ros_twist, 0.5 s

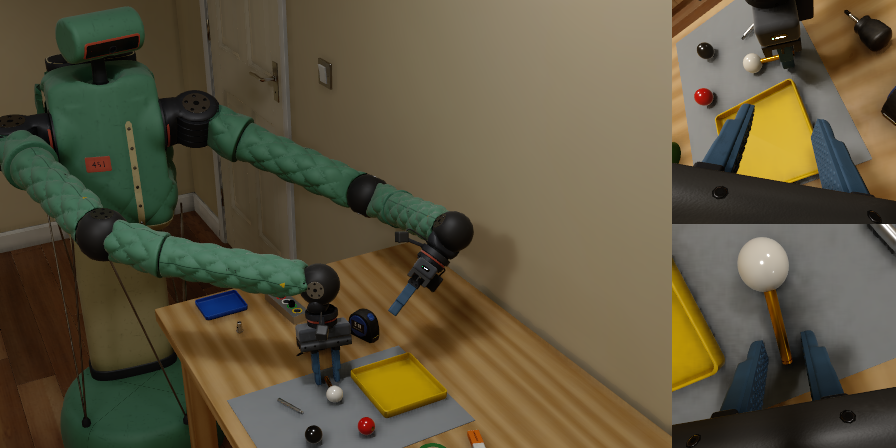R 952 305 15, 23 -3 -97, -12 -99 0, 30. L 945 468 142, 11 -70 -70, -77 38 -51, 50. Camera 2347 -206 1117, -84 32 -44, 37 93 -2

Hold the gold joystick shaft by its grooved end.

right_twist: {linear: {x: 0.000, y: -0.001, z: -0.003}, angular: {x: 0.00, y: 0.00, z: 0.00}}
right_gripper: {position: 0.000}
left_twist: {linear: {x: 0.000, y: 0.000, z: 0.000}, angular: {x: 0.00, y: 0.00, z: 0.00}}
left_gripper: {position: 0.050}
